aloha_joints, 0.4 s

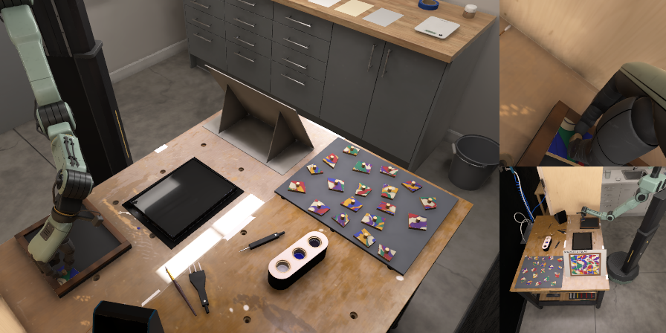R joints -33 35 65 -35 -86 68, 705 265 44, 2 0 -100, 79 -61 2, 0, tips 19 42 149, 21 70 150, 8 52 86, -13 48 77. Torso joints 705. Base. Camera 1271 832 1027, -72 -6 -69, -8 100 0
[-0.568, 0.608, 1.140, -0.618, -1.496, 1.195, 0.00, 0.019, 0.042, 0.149, 0.021, 0.070, 0.150, 0.008, 0.052, 0.086, -0.013, 0.048, 0.077, 0.705, 0.000, 0.000, 0.000]

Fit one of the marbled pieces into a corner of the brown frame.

[-0.568, 0.608, 1.136, -0.618, -1.493, 1.197, 0.02, 0.019, 0.041, 0.149, 0.021, 0.071, 0.150, 0.008, 0.052, 0.086, -0.013, 0.048, 0.077, 0.705, 0.000, 0.000, 0.000]
